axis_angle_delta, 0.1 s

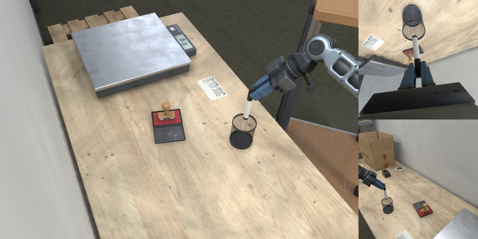R 560 -393 235, 19 -63 -75, 96 30 -1, 18. Camera 1348 -342 954, -63 -24 -74, -35 94 0

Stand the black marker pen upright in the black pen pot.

position: -0.1 0.0 -2.2; rotation: 0.04 -1.00 -0.05 0.4; gripper: 1.2
